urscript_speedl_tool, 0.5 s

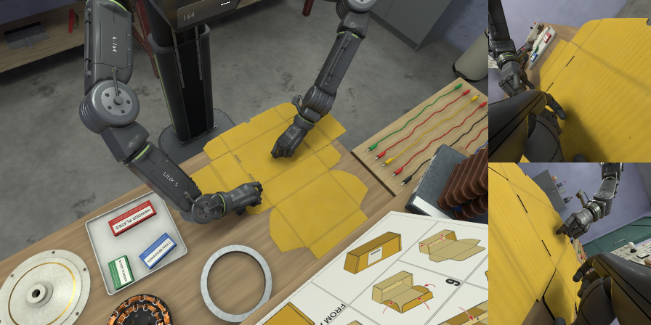R 73 765 287, 50 87 -2, 67 -36 65, 34, tips 13 7 92, 12 71 93, 5 37 62, -9 34 56, -18 33 50. L 181 775 462, 10 98 -14, 81 1 59, 34, tips 13 -8 92, 13 -71 93, 5 -37 63, -8 -33 55, -18 -33 50. Base. Camera 778, 5 88 48, 100 -6 0

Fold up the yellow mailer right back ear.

speedl(in_tool([-0.003, 0.005, -0.009, 0.00, 0.00, 0.00]), a=5) # right
rq_move(149) # right
set_thumb([0.002, 0.002, -0.001]) # right
set_index([0.000, 0.000, 0.000]) # right
set_middle([0.000, 0.000, 0.000]) # right
set_ring([0.000, 0.000, 0.000]) # right
set_little([0.000, 0.000, 0.000]) # right
speedl(in_tool([0.000, 0.000, 0.000, 0.00, 0.00, 0.00]), a=5) # left
rq_move(129) # left
set_thumb([0.000, 0.000, 0.000]) # left
set_index([0.002, -0.001, -0.002]) # left
set_middle([0.000, 0.000, 0.000]) # left
set_ring([0.000, 0.000, 0.000]) # left
set_little([0.000, 0.000, 0.000]) # left
set_base([0.000, 0.000, 0.000])
